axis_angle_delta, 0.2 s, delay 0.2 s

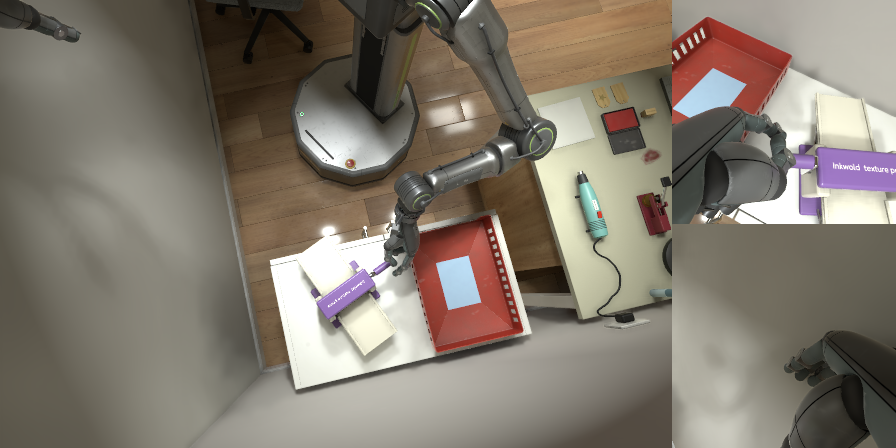R 707 69 890, 0 0 -100, 100 0 0, 114, tips 18 -13 147, 25 124 148, 5 125 149, -15 125 145, -33 123 122. L 453 537 173, 63 -27 -73, 13 -89 44, 0, tips 39 -92 113, 34 -131 145, 6 -48 76, -11 -45 70, -26 -45 65. Camera 615 543 1415, -10 -12 -99, -73 69 -1

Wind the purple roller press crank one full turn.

right position: -0.1 0.0 0.0
left position: -0.5 -4.7 0.4; rotation: 0.67 -0.38 0.64 0.1; thumb: 0.0 0.0 0.0; index: 0.0 0.0 -0.1; middle: 0.0 0.0 0.1; ring: 0.0 0.0 0.0; little: 0.0 0.0 0.0
